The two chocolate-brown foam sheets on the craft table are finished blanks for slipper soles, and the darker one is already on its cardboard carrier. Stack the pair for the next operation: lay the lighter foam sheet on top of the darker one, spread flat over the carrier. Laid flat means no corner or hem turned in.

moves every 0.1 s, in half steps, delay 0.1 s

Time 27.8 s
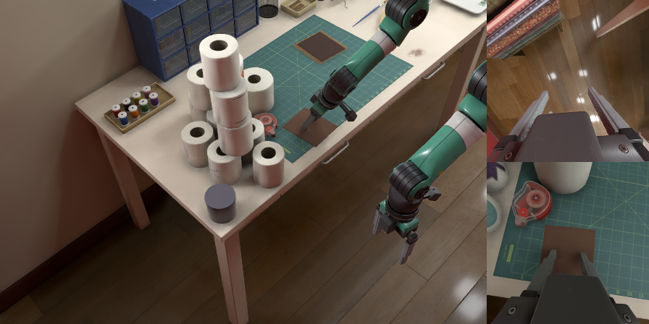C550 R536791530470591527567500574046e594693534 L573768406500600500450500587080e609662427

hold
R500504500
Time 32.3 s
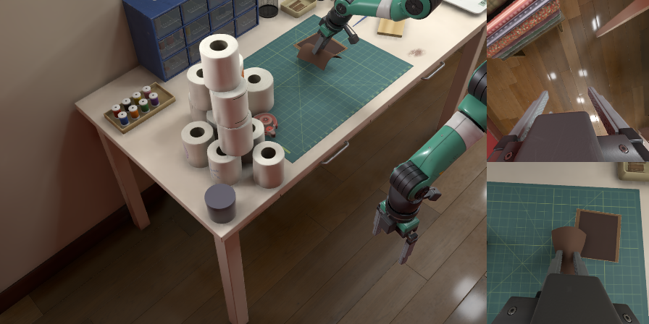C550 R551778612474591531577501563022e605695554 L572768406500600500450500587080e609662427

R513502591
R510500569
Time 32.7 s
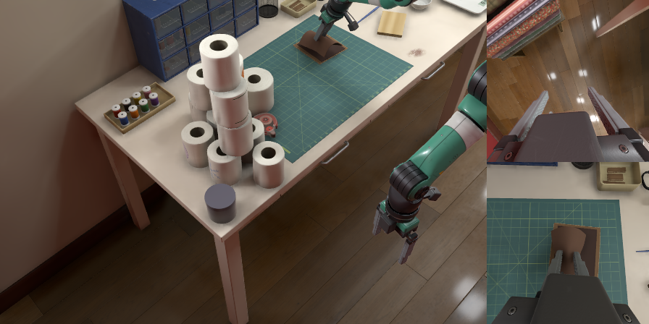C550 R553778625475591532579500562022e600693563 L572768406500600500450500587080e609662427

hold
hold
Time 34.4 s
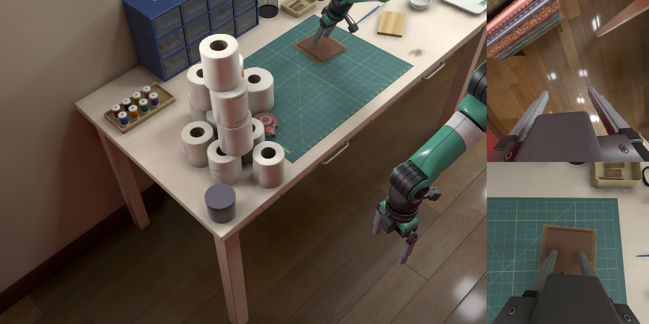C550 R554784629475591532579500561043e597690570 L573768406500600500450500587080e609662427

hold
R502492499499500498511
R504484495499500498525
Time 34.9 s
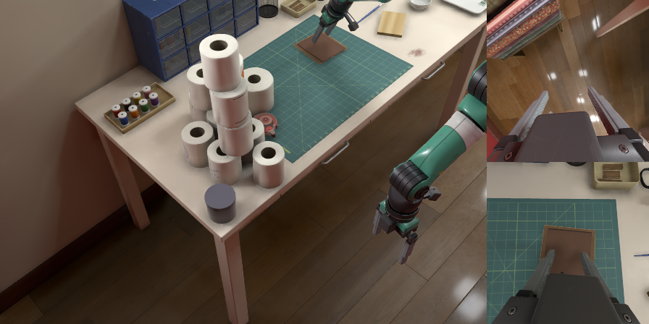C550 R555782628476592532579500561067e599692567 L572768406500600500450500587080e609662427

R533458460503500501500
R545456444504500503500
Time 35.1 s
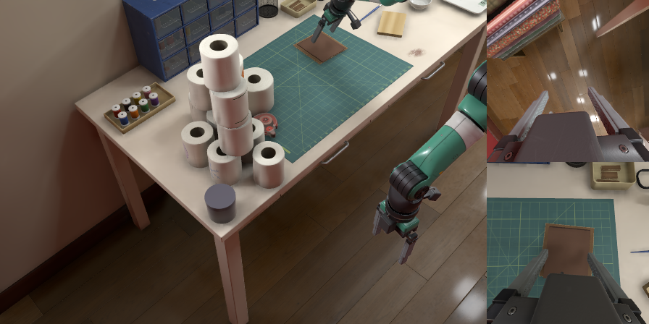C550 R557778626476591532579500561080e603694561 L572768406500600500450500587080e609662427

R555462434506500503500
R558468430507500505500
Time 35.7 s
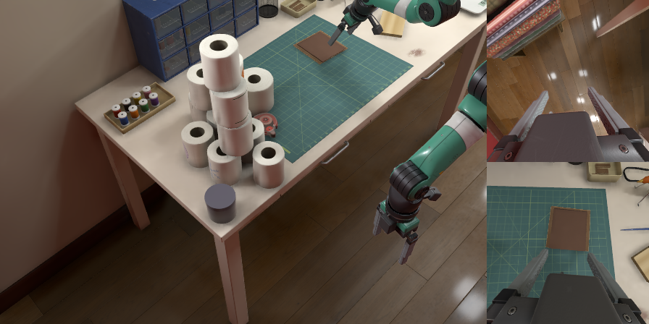C550 R569771610473589537579499561080e617696539 L573768405500600500450500587080e609662427

hold
hold
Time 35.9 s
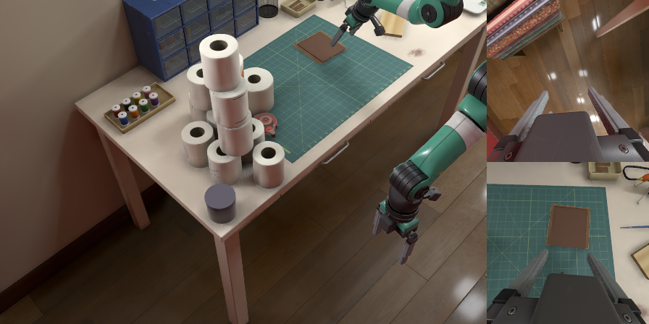C550 R569771609473589537579499561080e618696539 L573768406500600500450500587080e609662427

hold
hold
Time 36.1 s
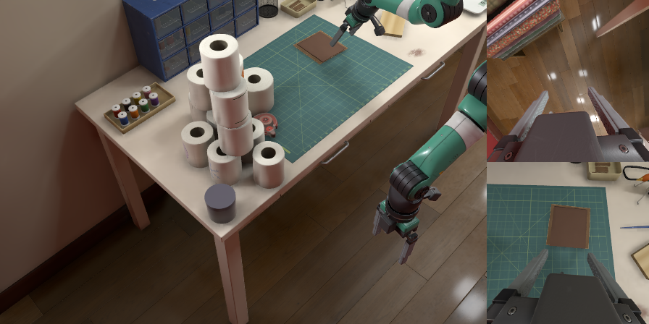C550 R569771609473589537579499561080e618696539 L573768406500600500450500587080e609662427

hold
hold
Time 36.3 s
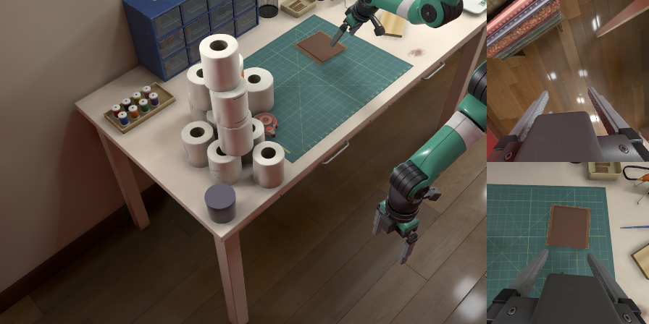C550 R569771609473589537579499561080e618696539 L573768406500600500450500587080e609662427

hold
hold
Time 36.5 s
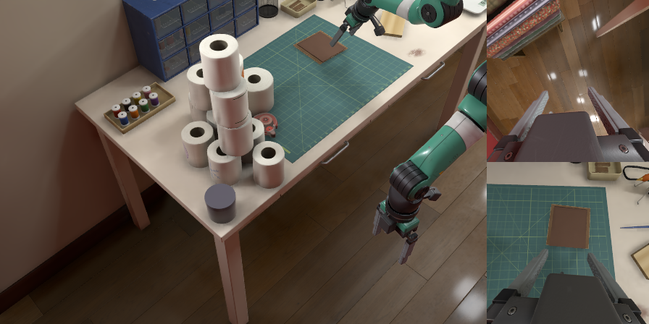C550 R569771610473589537579499561080e618696539 L573768406500600500450500587080e609662427

done
